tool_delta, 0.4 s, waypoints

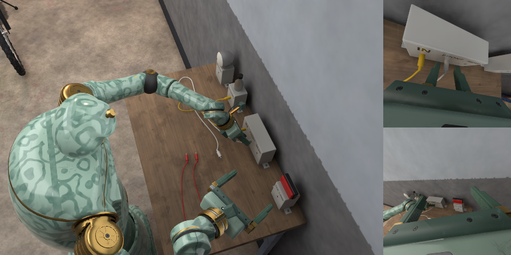R 146 793 331, 71 25 66, 67 4 -74, 110. L 215 1157 706, 63 77 -11, 21 -31 -93, 34. Base. Camera 1226, 0 84 55, 100 0 0

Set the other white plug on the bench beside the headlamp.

R500499500 L478504461483487541500 B500500500
